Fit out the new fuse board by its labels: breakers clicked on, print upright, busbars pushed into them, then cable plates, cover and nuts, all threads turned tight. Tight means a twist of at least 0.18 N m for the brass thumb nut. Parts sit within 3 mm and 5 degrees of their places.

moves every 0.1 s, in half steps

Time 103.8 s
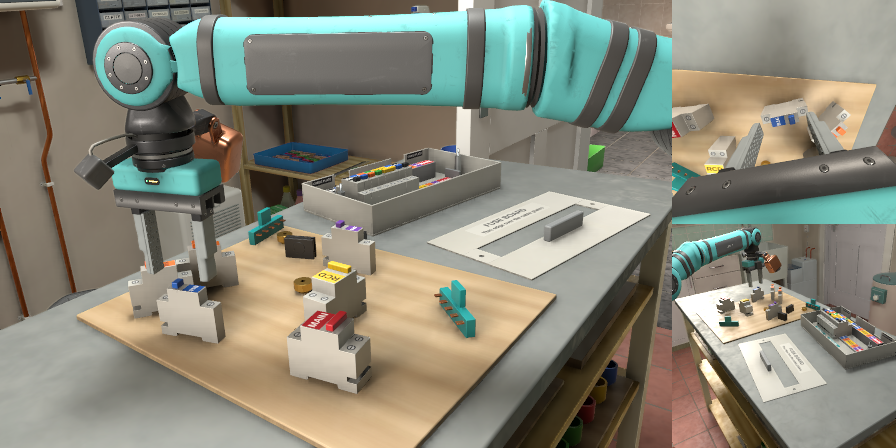C521 R454572405500600500407500537061

R502518501
R503538499498500499500
R503546499
R503536499
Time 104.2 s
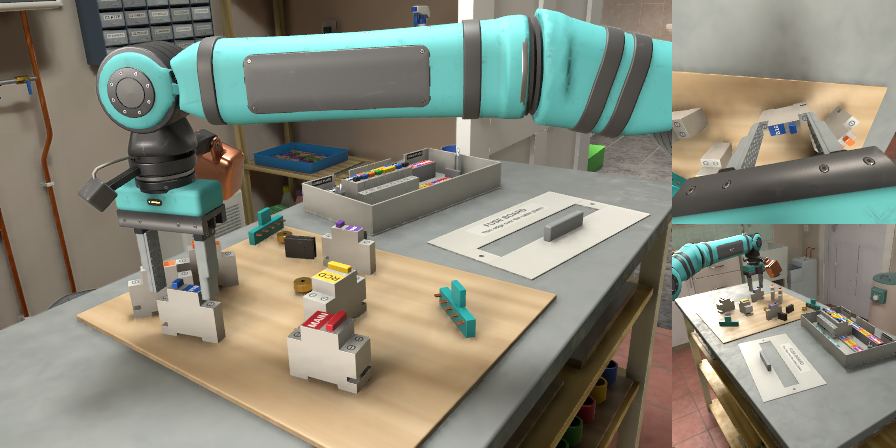C521 R454578405500600499407500537061

R504518500
hold
hold
hold
R502496501500500500460
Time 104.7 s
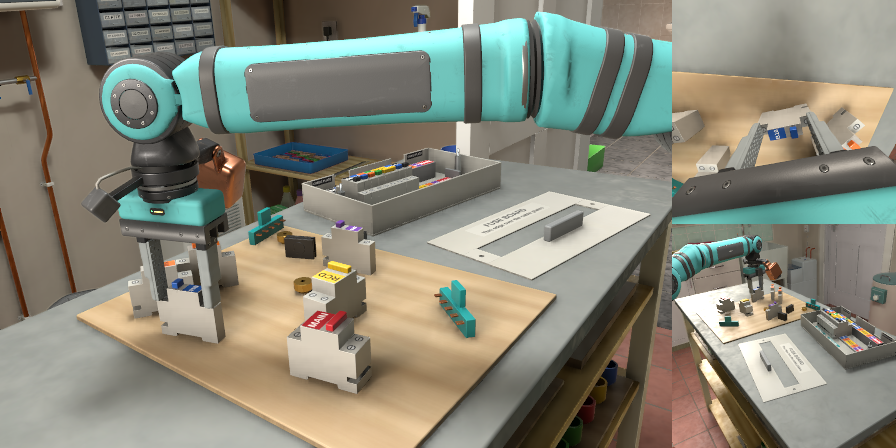C521 R454580405500600499407500537061

R502496501500500500460
R503496499500500500460
R503496499502500501460
R503492499502500501490
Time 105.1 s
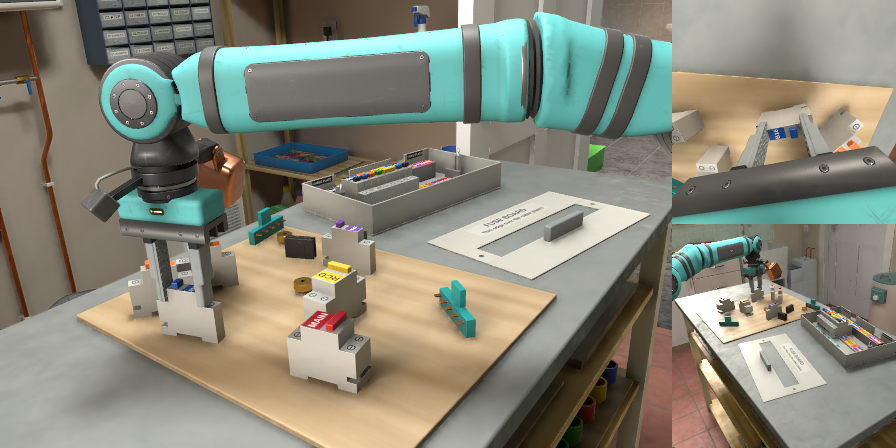C521 R454580405500600500407500537043

R503474499500500500490
R503450502500500500490
R505416503
R510396510500494500500
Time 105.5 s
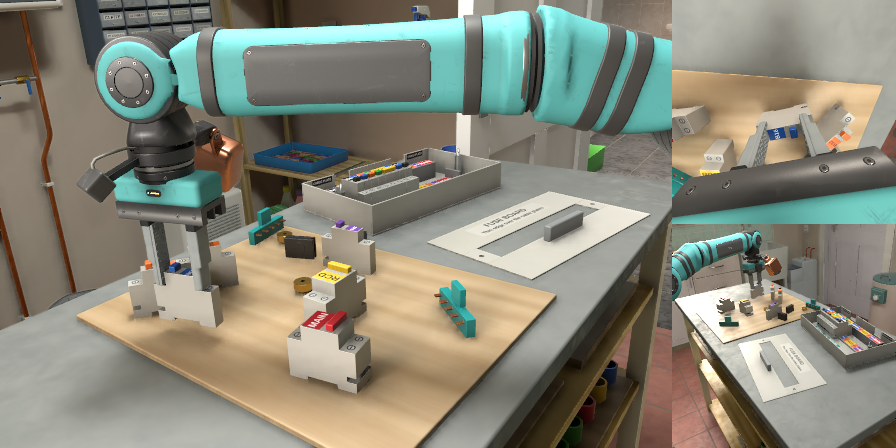C521 R454573405500600500407500537043

R525398537500478500500
R544420568500460500500
R561446594500444500500
R569466606499438502500
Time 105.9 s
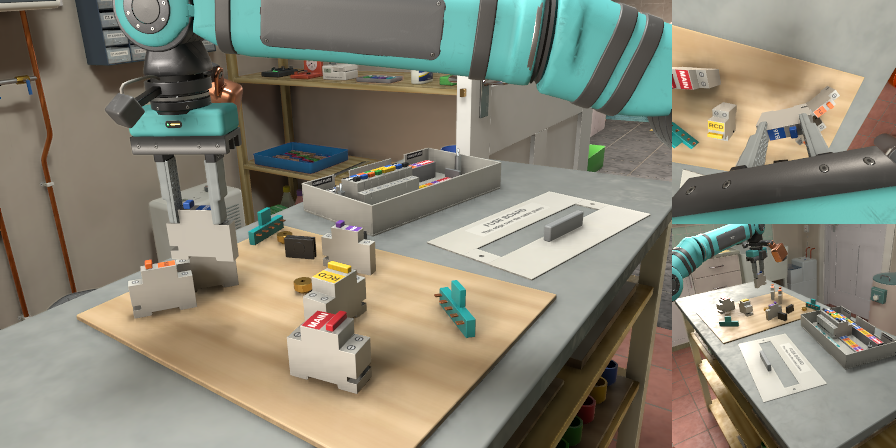C521 R459559413500600500402500521043

R572482608500434500500
R571492609500434500500
R573496610502434501500
R572498612502434501500
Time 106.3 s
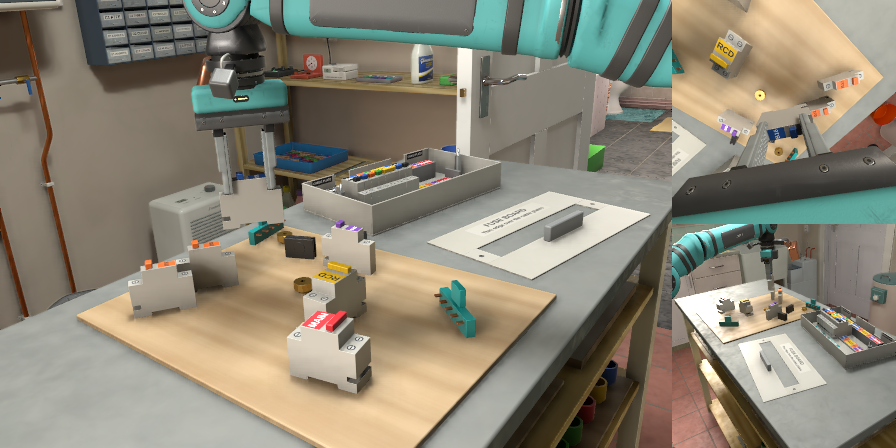C521 R471556433500600499402500479043

R573496610502432501500
R571496609500432500500
R571496609500432500500
R572496612500434500500
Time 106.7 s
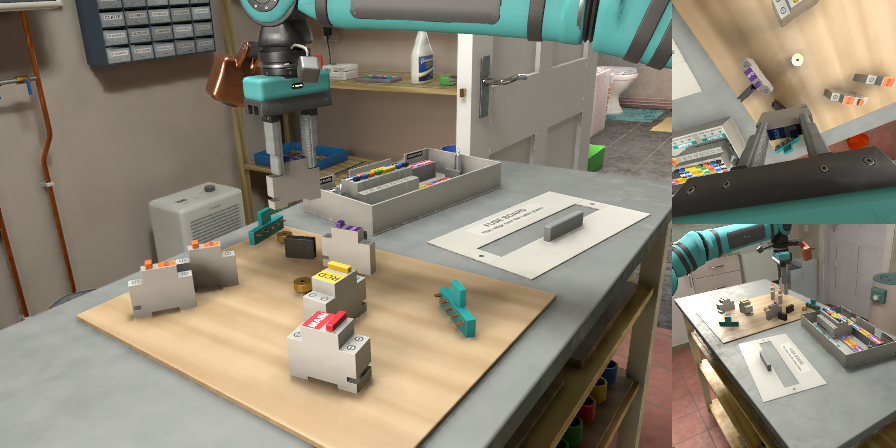C521 R486556456500600499423500436043

R572498612500434500500
R573496610502434501500
R571494609502432501500
R571494609502432501500
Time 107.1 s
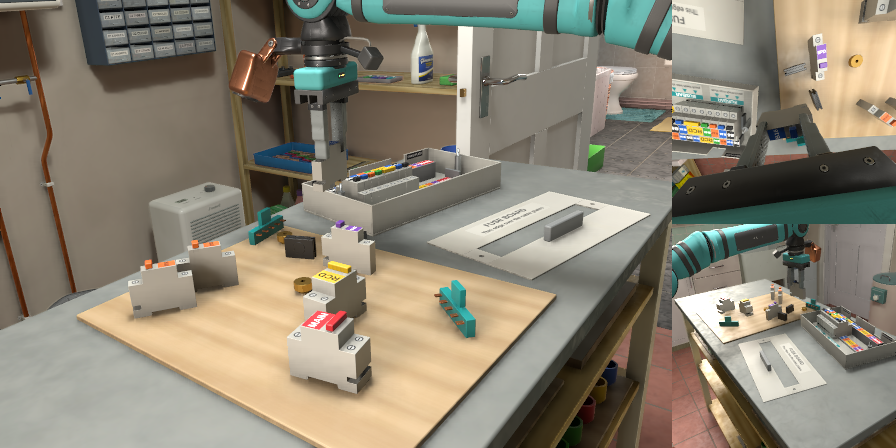C521 R497556474500600500452500412043

R571498609500432500500
R573498610500434500500
R573496610500434500500
R573496610501434498500
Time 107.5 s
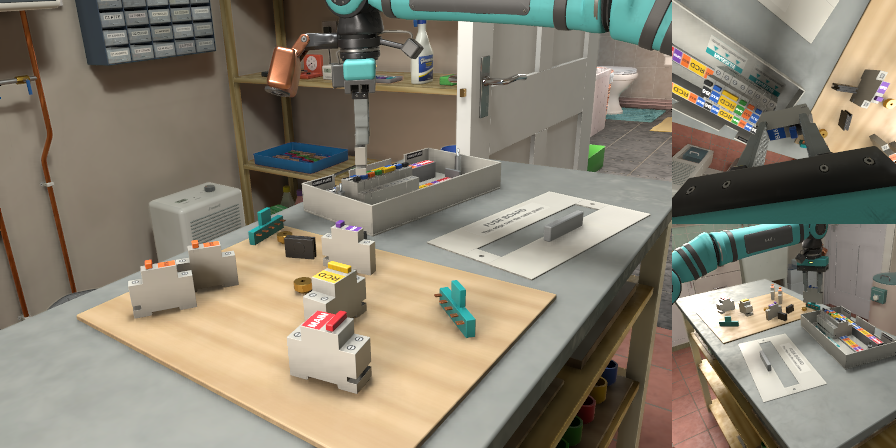C521 R512556496499600499498499400043

R571498611501432498500
R571498611501432498500
R571502609500434500500
R569504606500436500500
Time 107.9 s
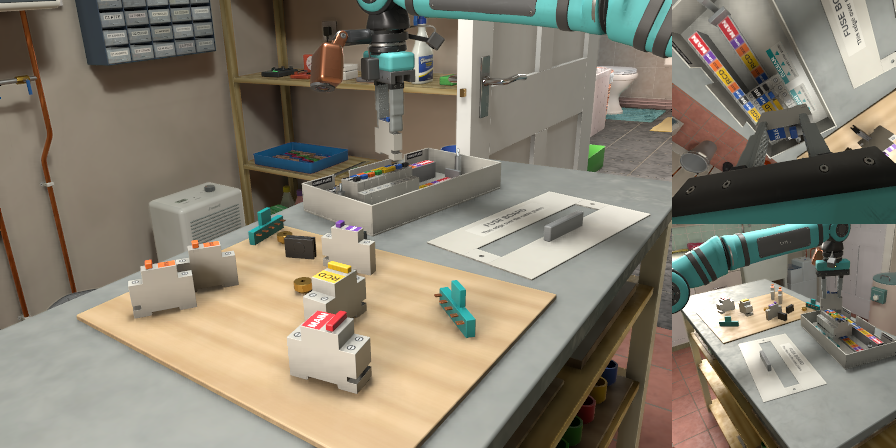C521 R524556517500600499540500408043

R557514585500448500500
R541520562500460500500
R521522532
R509516512503492499500
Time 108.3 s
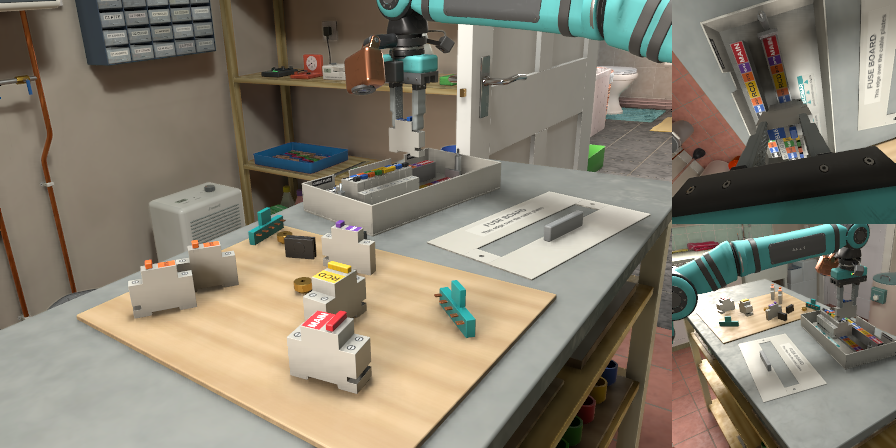C521 R533560530500600499564499423043

R503508499503498499500
hold
hold
hold
hold
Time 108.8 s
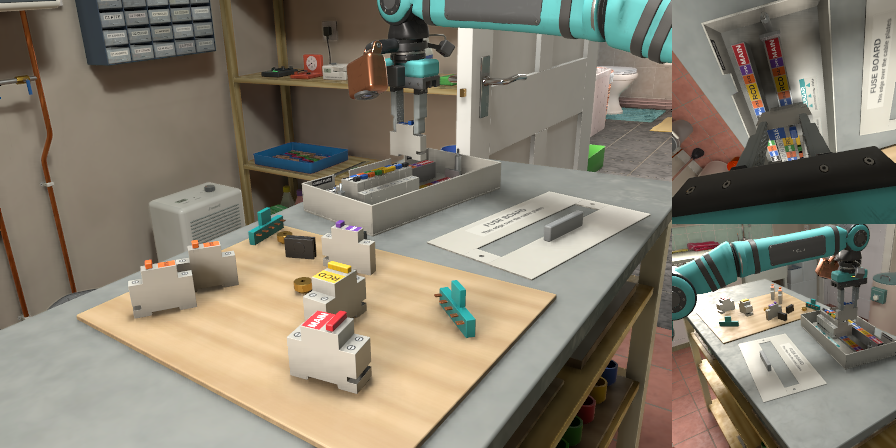C521 R533562530500600500564500423043

hold
R500496496
R498496495
hold
hold
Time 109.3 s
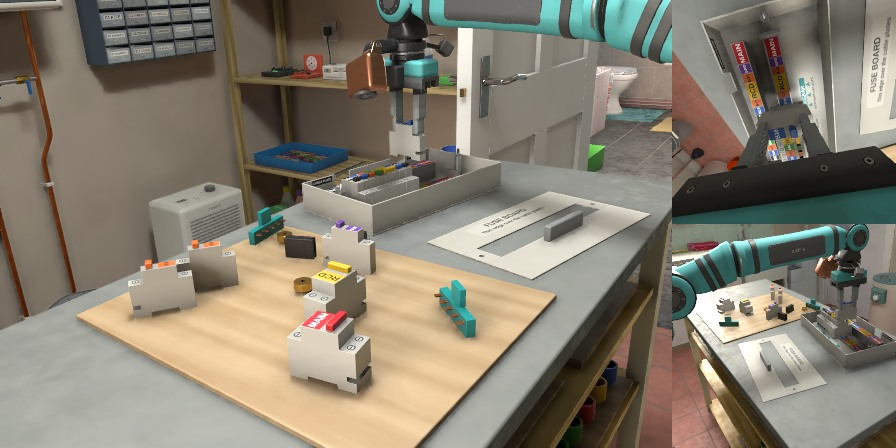C521 R533561530500600500564500423043

R501498498
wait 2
R502518497
R504540498500502500500
R504558498
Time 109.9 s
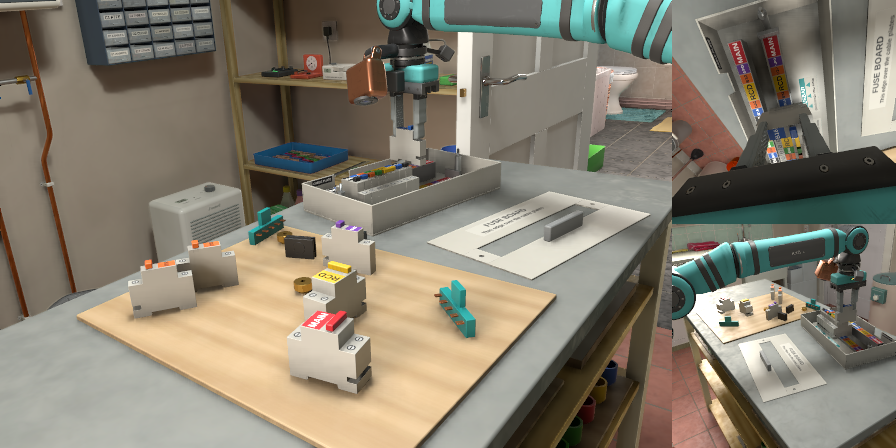C521 R533564530500600500564500423043

R501560498
R499556497
R498550495
R498540495
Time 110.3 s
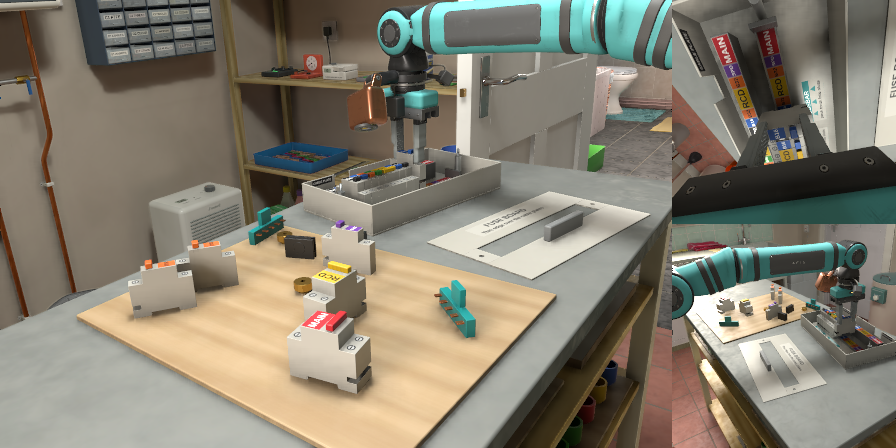C521 R533576530500600500564500423043

R499530497
R501530498
R501536498
R501542498
